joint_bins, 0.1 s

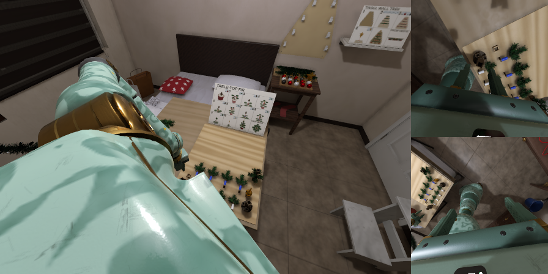R joints 126 54 -94 116 -106 128 -161, 337 -236 650, 0 0 -100, 0 -100 0, 110. L joints 15 87 -80 117 53 -44 155, 147 432 173, -1 -1 -100, 100 -1 -1, 41. Torso joints 564. Base. Head 56 49. Camera 60 65 819, 37 55 -75, 83 -56 0

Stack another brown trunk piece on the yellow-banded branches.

128 128 128 128 128 128 128 255 127 121 127 121 125 130 121 96 128 128 128 128 128 128
